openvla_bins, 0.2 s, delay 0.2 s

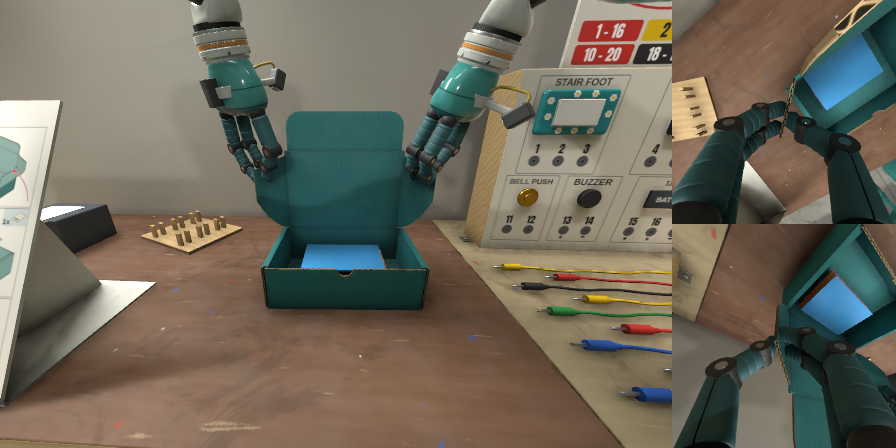R 138 -79 386, -22 74 63, -78 26 -57, 0, tips 0 -10 145, 12 2 144, -12 6 146. L -114 -83 389, 13 81 57, 76 29 -59, 0, tips 0 8 145, 12 -4 146, -12 -8 146. Base. Head 0 22. Camera 1081, 0 -93 -37

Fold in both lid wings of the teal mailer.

121 134 122 144 169 150 1 128 128 128 128 128 128 128 128 128 135 134 122 144 88 103 0 128 128 128 128 128 128 128 128 128 128 128 128 128 128
